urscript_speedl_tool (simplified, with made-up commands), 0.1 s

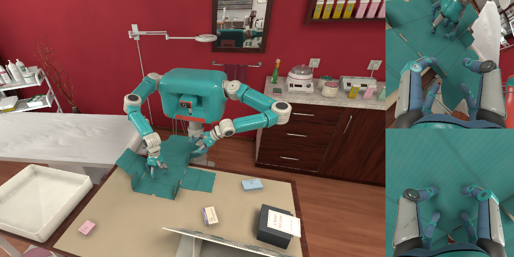R -223 794 775, -1 100 0, -96 -1 26, 66, tips 0 -40 123, 38 0 123, 0 40 123, -38 0 123. L -17 685 844, -78 62 9, -61 -79 8, 66, tips 0 40 123, 40 0 123, 0 -40 123, -40 0 123. Base. Camera 817, -2 56 83, 100 4 0

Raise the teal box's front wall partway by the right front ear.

right: speedl(in_tool([0.005, -0.008, -0.090, -0.03, -0.02, 0.10]), a=5)
right: rq_move(70)
right: set_thumb([0.000, -0.082, 0.005])
right: set_index([0.110, 0.000, -0.010])
right: set_middle([0.000, 0.105, 0.000])
right: set_ring([-0.110, 0.000, -0.010])
left: speedl(in_tool([0.106, 0.047, -0.011, -0.42, -0.07, 0.41]), a=5)
left: rq_move(75)
left: set_thumb([0.000, 0.082, 0.000])
left: set_index([0.081, 0.000, 0.000])
left: set_middle([0.000, -0.081, 0.000])
left: set_ring([-0.081, 0.000, 0.000])
set_base([0.000, 0.000, 0.00])
